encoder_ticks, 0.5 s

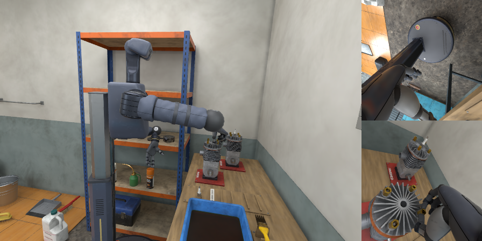R joints 81 15 -92 89 50 -65 61, 581 55 258, -1 0 -100, 93 38 0, 2, tips 17 34 106, 19 58 107, 7 43 65, -10 41 57, -21 40 52. L joints -39 14 9 136 54 -102 136, 199 149 119, 26 -88 -40, 57 -20 80, 96, tips 15 12 123, 21 -106 124, 4 -106 125, -13 -107 122, -28 -104 102. Torso joints 826. Base. Camera 116 -969 602, 20 96 -18, 98 -19 5
2973,2219,1006,3064,2620,1308,2739,2,17,34,106,19,58,107,7,43,65,-10,41,57,-21,40,52,1610,2208,2152,3594,2660,889,3595,96,15,12,123,21,-106,124,4,-106,125,-13,-107,122,-28,-104,102,826,0,0,2048

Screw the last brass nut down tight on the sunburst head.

2947,2054,1032,2937,2538,936,3222,0,17,35,106,19,57,108,7,44,63,-9,42,56,-21,41,52,1610,2207,2150,3593,2658,890,3595,96,15,12,123,21,-106,124,4,-106,125,-13,-107,122,-28,-104,102,827,0,0,2048
